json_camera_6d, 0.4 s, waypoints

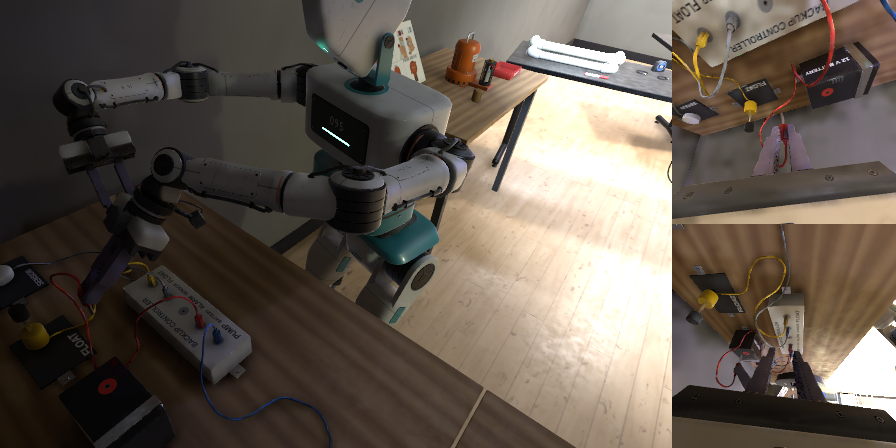R -428 -16 851, 39 92 4, 78 -36 51, 32. L -416 115 704, -60 79 9, 61 53 -59, 15. Base. Camera 762, 7 -77 -63
{"right": {"position": [-0.428, -0.016, 0.851], "rotation": [-0.487, 0.166, 0.857, 0.780, -0.358, 0.513], "gripper": 0.032}, "left": {"position": [-0.416, 0.115, 0.704], "rotation": [0.515, 0.297, 0.804, 0.612, 0.529, -0.588], "gripper": 0.015}, "base": [0.000, 0.000, 0.000]}

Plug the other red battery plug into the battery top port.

{"right": {"position": [-0.428, -0.016, 0.851], "rotation": [-0.487, 0.166, 0.858, 0.780, -0.358, 0.512], "gripper": 0.032}, "left": {"position": [-0.370, 0.200, 0.652], "rotation": [0.528, 0.312, 0.790, 0.583, 0.543, -0.605], "gripper": 0.000}, "base": [0.000, 0.000, 0.000]}
